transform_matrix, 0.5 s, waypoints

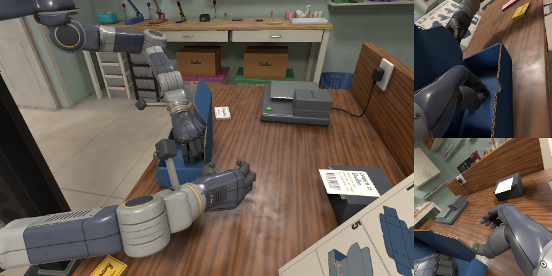R 579 -129 108, -1 94 -34, 100 1 0, 49, tips 15 16 124, 21 78 125, 4 82 125, -12 80 122, -27 82 109. L 465 6 16, 8 -14 -99, -48 86 -16, 0, tips 13 -47 121, 21 -49 125, 3 -49 124, -12 -51 122, -28 -53 109. Base. Camera 589 -541 448, -10 84 -54, 100 9 -4
right matrix: -0.005 1.000 -0.009 0.579 0.341 0.010 0.940 -0.129 0.940 0.001 -0.342 0.108; gripper: 0.049; thumb: 0.015 0.016 0.124; index: 0.021 0.078 0.125; middle: 0.004 0.082 0.125; ring: -0.012 0.080 0.122; little: -0.027 0.082 0.109
left matrix: -0.876 -0.476 0.076 0.465 -0.482 0.865 -0.142 0.006 0.002 -0.161 -0.987 0.016; gripper: 0.000; thumb: 0.013 -0.047 0.121; index: 0.021 -0.049 0.125; middle: 0.003 -0.049 0.124; ring: -0.012 -0.051 0.122; little: -0.028 -0.053 0.109
base: 0.000 0.000 0.000

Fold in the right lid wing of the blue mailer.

right matrix: -0.002 1.000 -0.008 0.538 0.341 0.008 0.940 -0.106 0.940 0.000 -0.341 0.103; gripper: 0.052; thumb: 0.015 0.012 0.124; index: 0.021 0.079 0.125; middle: 0.004 0.079 0.125; ring: -0.013 0.081 0.122
left matrix: -0.877 -0.477 0.065 0.463 -0.481 0.868 -0.121 0.009 0.001 -0.138 -0.990 0.003; thumb: 0.018 -0.069 0.109; index: 0.019 -0.034 0.118; middle: 0.004 -0.043 0.121
